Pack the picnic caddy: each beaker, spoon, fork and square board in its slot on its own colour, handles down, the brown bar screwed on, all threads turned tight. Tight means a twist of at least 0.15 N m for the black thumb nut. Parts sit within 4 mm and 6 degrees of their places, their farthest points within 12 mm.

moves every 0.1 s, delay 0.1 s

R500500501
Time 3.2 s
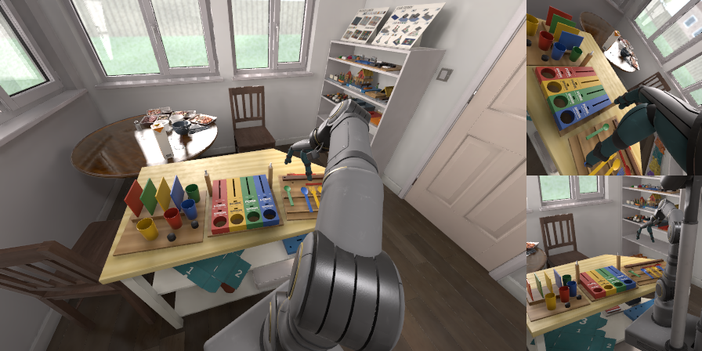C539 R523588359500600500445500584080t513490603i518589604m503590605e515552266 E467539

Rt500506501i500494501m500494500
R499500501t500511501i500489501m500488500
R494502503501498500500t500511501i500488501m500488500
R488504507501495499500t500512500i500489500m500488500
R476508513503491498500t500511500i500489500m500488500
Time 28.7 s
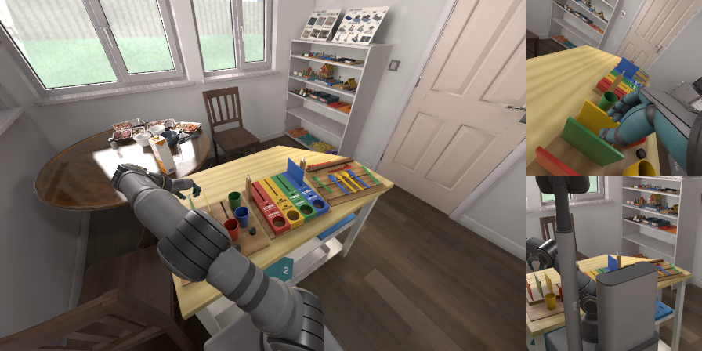C539 R433622368493596526588494546022t513522605i518557606m504556605e473569291 E467539

R500531500
R500527500
R500520501
R501513500
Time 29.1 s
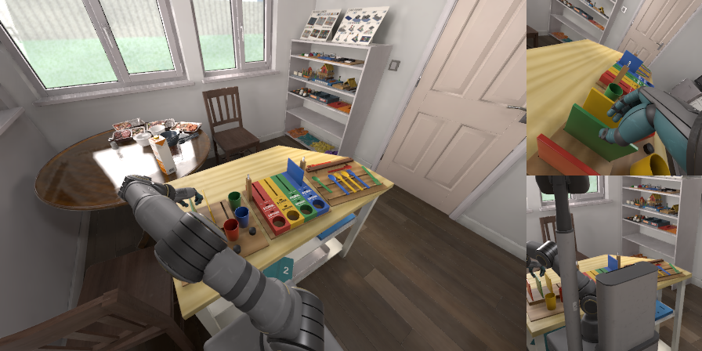C539 R433632368493597525589495546022t513522605i518557606m504556605e471571291 E467539

hold
hold
R500500501
hold
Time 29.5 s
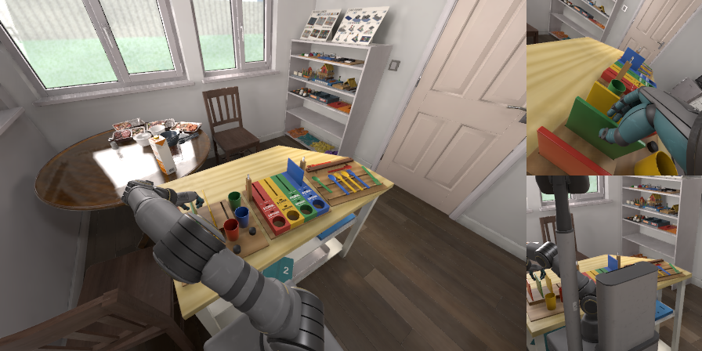C539 R433634368493597525589495546022t513522605i518557606m504556605e470571291 E467539

hold
hold
Rt501511500i500490500m500489500
hold
Ri500490499
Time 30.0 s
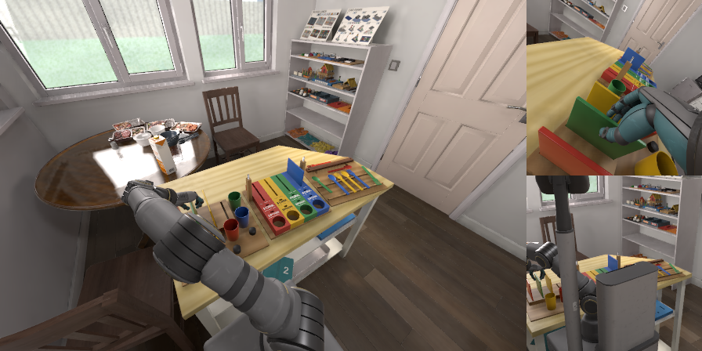C539 R433634368493597525589495546009t513529605i518551606m504549605e470571291 E467539

Ri500495499
Rt500503500m500497500
Rt499505499i500497500m499496500
Rt499507498i500496499m499496499
Rt499508497i500494499m500495498
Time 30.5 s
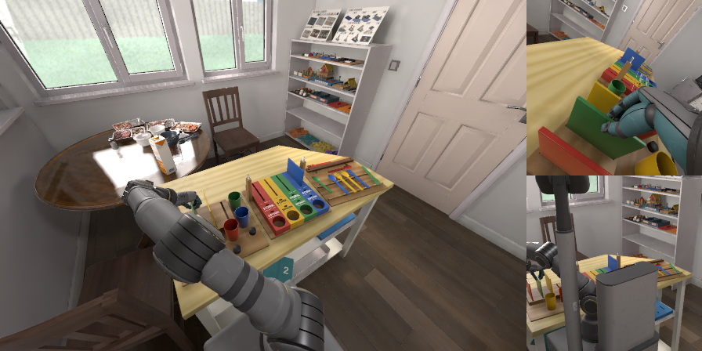C539 R433634368493597525589495546002t513531605i518547606m503546606e470571292 E467539

Rt499509495i500494498m501495496
Rt500510495
hold
hold
hold
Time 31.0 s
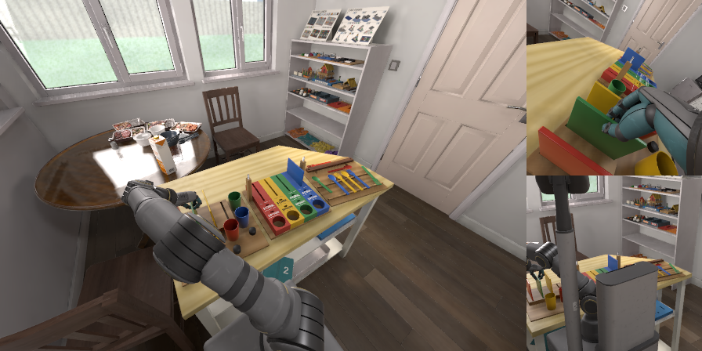C539 R433634368493597525589495546001t513531604i518545606m503545605e470571291 E467539

hold
R501498500
R501493500
R501486500
R501476501
R502467502
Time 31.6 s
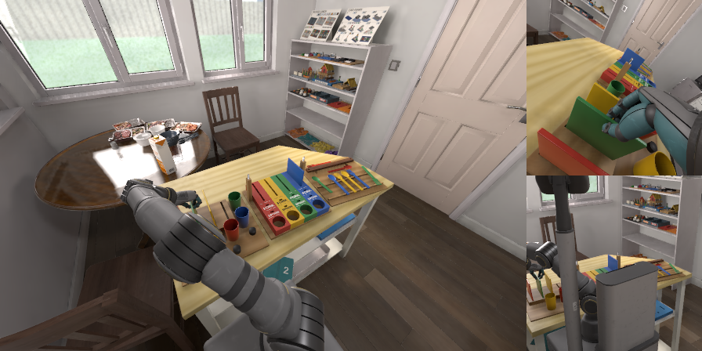C539 R433632368493597525589495546001t513531604i518545606m503545605e471571291 E467539

R507456505499500501500
R512448508
R517442511498501501500
R521440513497501501500
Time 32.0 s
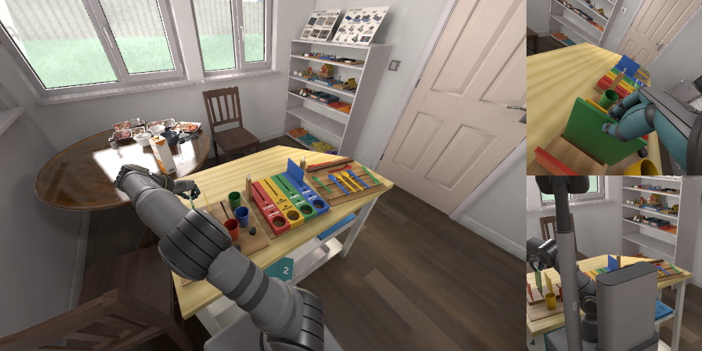C539 R434619369492597524589496546001t513531604i518545606m503545605e474568291 E467539

R526445516497501501500
R533453520496502501500
R542467526496502502500
R549478530496502503500
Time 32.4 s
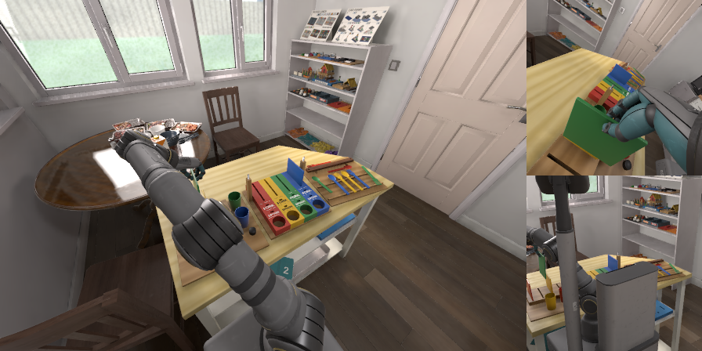C539 R442601374491597521589498545001t513531604i518545606m503545605e479565294 E467539

R554485533496501503500
R555488534497501503500
R556489535498501503500
R556490535499501503500
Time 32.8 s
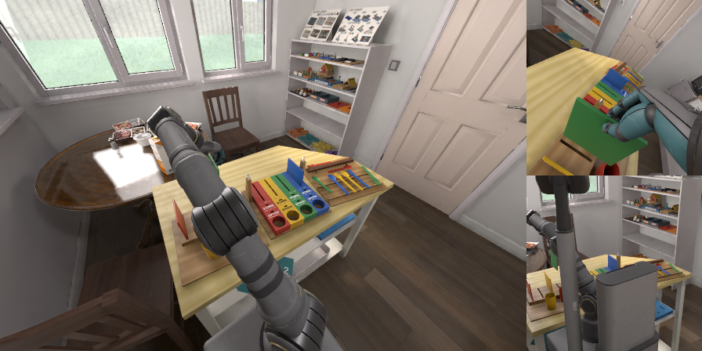C539 R459594384488598517590503543001t513531604i518545606m503545605e485562299 E467539

R556490534
R556490534500500502500
R556493534
R556498534501499501500
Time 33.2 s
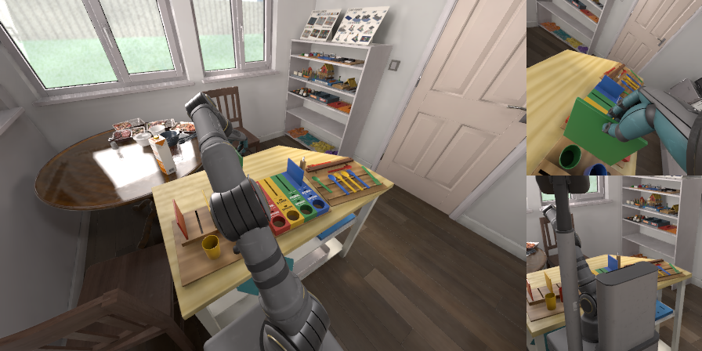C539 R477591396485598515590507542001t513531604i518545606m503545605e491562304 E467539

R556505534502499501500
R555511534503499500500
R555514534504499499500
R555517533504498498500
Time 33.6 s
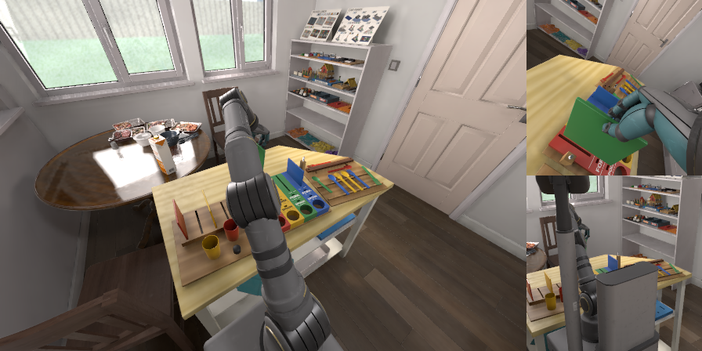C539 R498592409484597517590507544001t513531604i518545606m503545605e497564312 E467539

R554517533504498498500
R553517531504498497500
R544514527504499497500
R533511520503499497500
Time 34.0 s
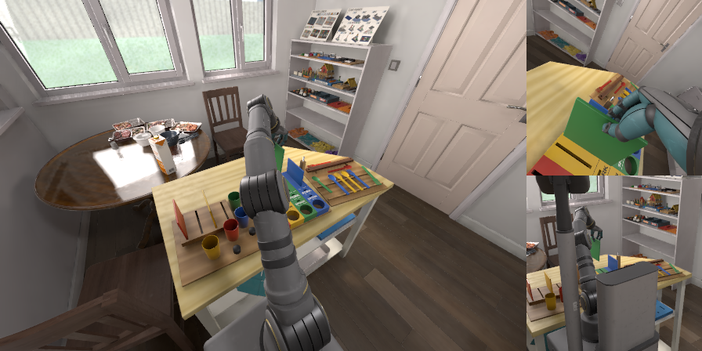C539 R521599418486597521589503546001t513531604i518545606m503545605e507569318 E467539

R519506512
R509503506
hold
hold
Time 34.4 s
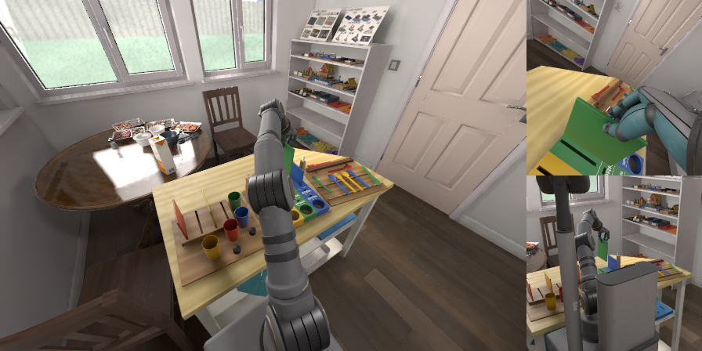C539 R528601422488597523589500546001t513531604i518545606m503545605e508571320 E467539

hold
R500499500
hold
R501503499502500500500
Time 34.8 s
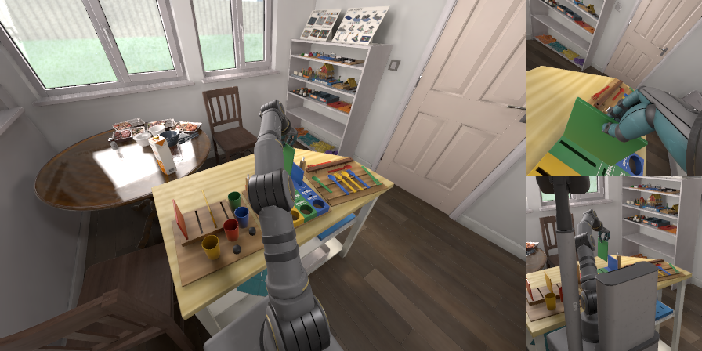C539 R528601422488597523589500546001t513531604i518545606m503545605e508571320 E467539

R501512498504500499500
R501526496507501498500
R501543495510501498500
R501551494510501498500
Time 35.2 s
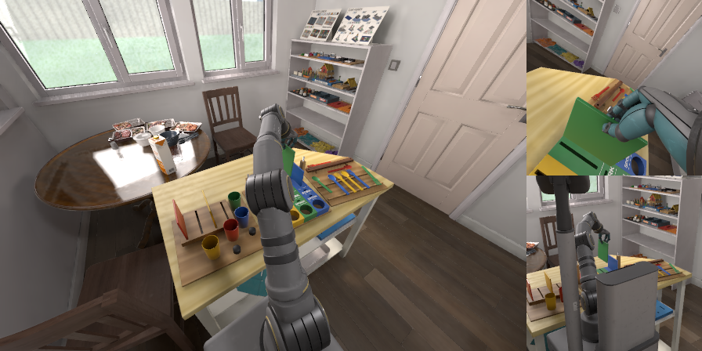C539 R528605422489596527589497546001t513531604i518545606m503545605e507568317 E467539

R501550495508501499500
R500539497
R500527499
R501516500
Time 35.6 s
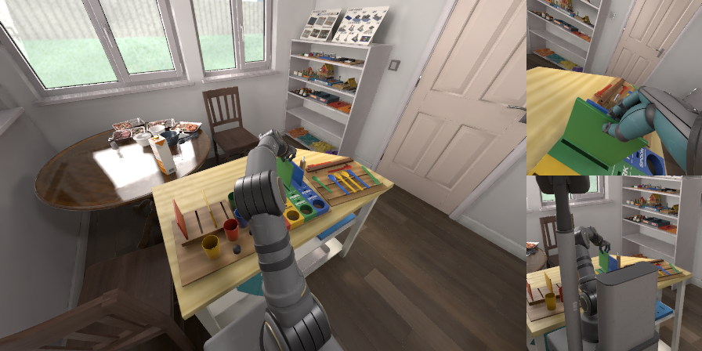C539 R528621421491593536589492544001t513531604i518545606m503545605e502567313 E467539

R501509500
hold
hold
hold
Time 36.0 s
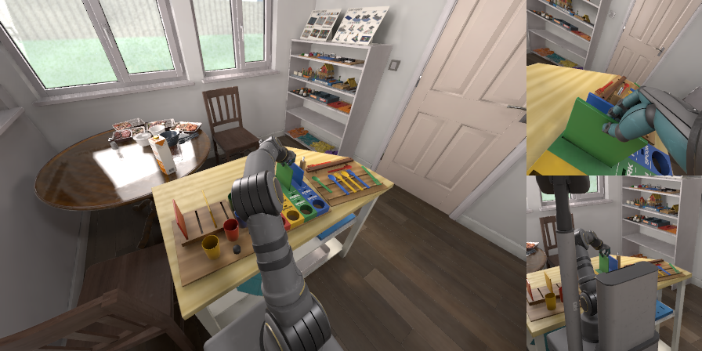C539 R529625421491593536589491544001t513531604i518545606m503545605e501568314 E467539

hold
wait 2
R499500500
hold
hold
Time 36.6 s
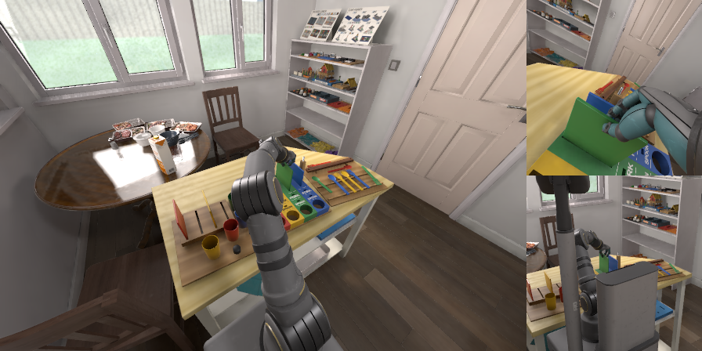C539 R528625421491593536589491544001t513531604i518545606m503545605e501568314 E467539

hold
R500500500
R499502501499500499500
R499504503497500498500
R498507504496500498500
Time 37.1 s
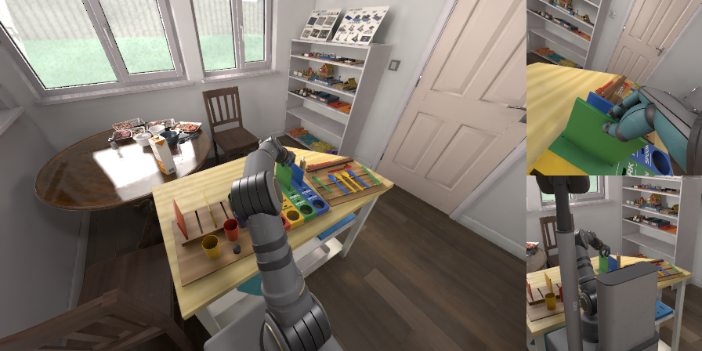C539 R528626421492593536589491544001t513531604i518545606m503545605e501568314 E467539

R498510505496500498500
R498512504496500498500
R499514503
R499515501
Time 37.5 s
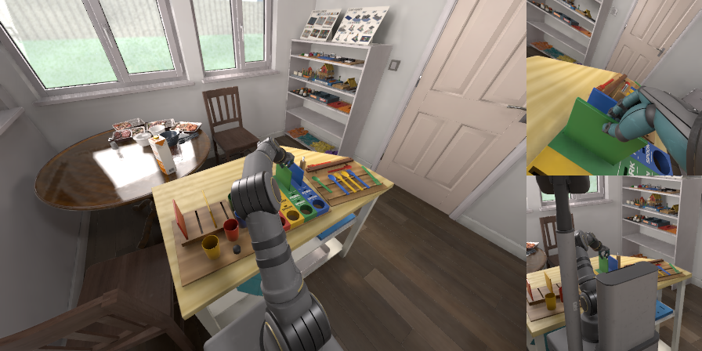C539 R528630422494595531589491544001t513531604i518545606m503545605e500571318 E467539

R500513500
R500509500
R500505500
hold
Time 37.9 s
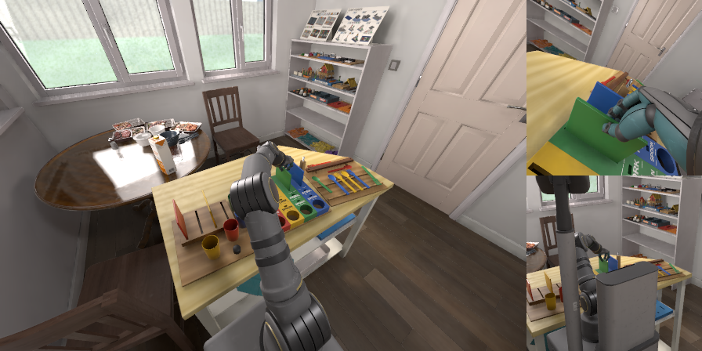C539 R528634422494595530589491545001t513531604i518545606m503545605e499572318 E467539

hold
hold
Rt498496500i500506500m500507500
Rt498493500i500510501m500511499
Rt498491499i500510500
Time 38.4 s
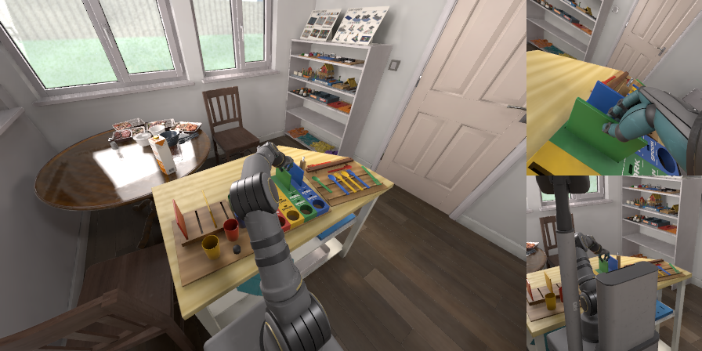C539 R527634422494595530589491545002t513531604i518546606m503546605e499572318 E467539

Rt499495500m500507500
Rt500500501i500500499m500500501
Ri500498500m500497501
Ri499497500m500496501
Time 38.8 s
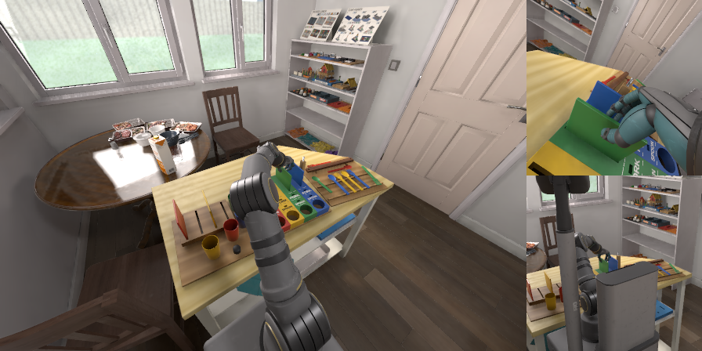C539 R527634422494595530589491545019t511524604i518555606m503556604e499572318 E467539

Rt500502500
hold
hold
R500499501t502497500i500503500m500502500
R500498501t502495500i500504500m500504500
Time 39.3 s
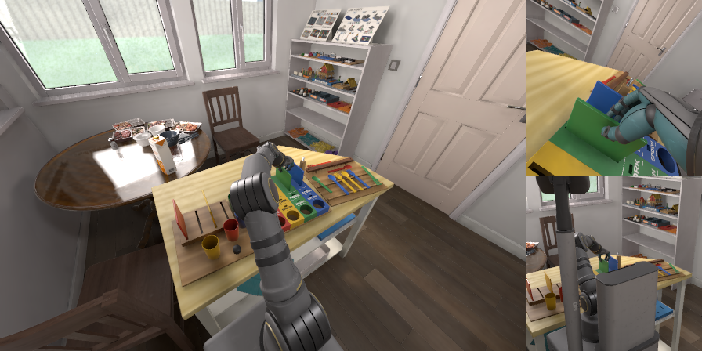C539 R527634422494595530589491545013t511527604i517552606m503552605e499572318 E467539

R500492500m500504500
R499486499499500500500
R493478495498500501500t500499500i500501500
R485473491496499503500
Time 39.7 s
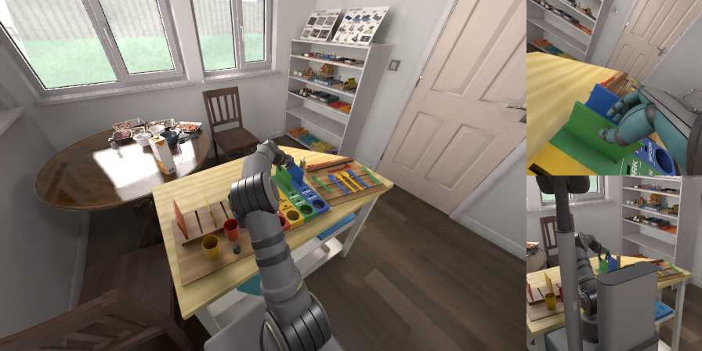C539 R527630422494595530589492545021t513522604i518556606m503556605e500571317 E467539

R472475483492499505500
R461479477489499505500
R453484472488499505500
R449487470488499503500
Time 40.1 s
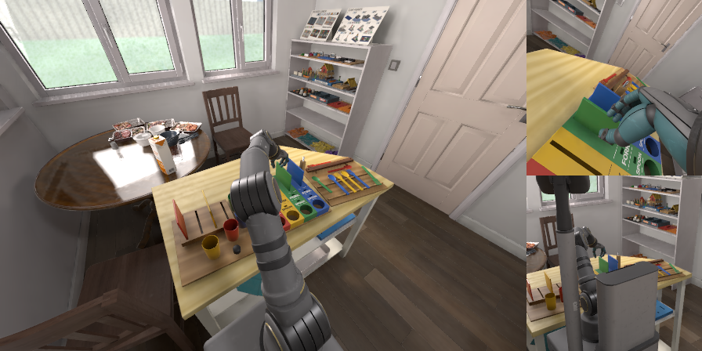C539 R517623416489597521589500546022t513522604i518556606m503557605e500568314 E467539

R448488468490499502500
R447490468491499500500
R447490467493498499500
R447492467495498497500
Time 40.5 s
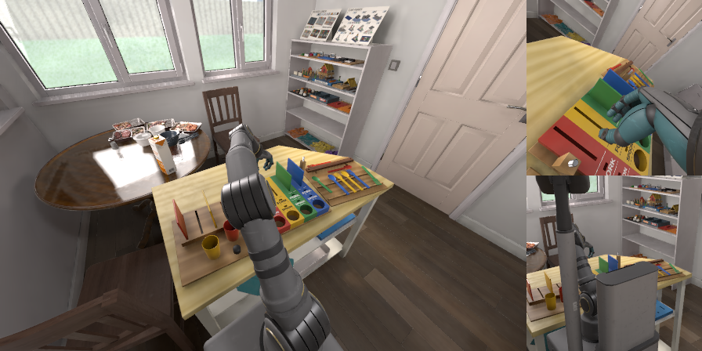C539 R497619403488599509588507547022t513522604i518556606m503557605e496565308 E467539

R447495467497498497500
R447498467499499496500
R447500467502499497500
R448501467504500497500
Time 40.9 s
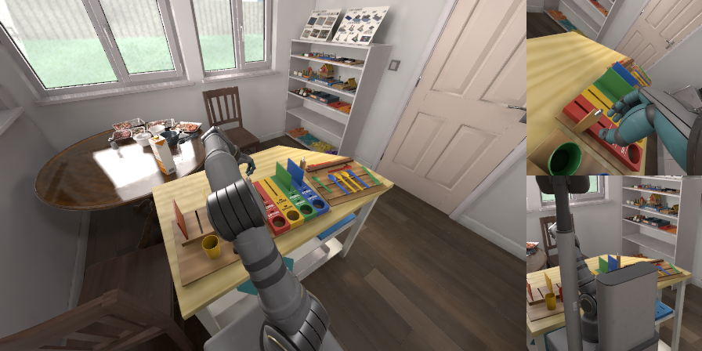C539 R477617395491599507587504548022t513522604i518556606m503557605e488563304 E467539

R448503466506500498500
R448504466507501498500
R448504466509501499500
R451504468510501500500
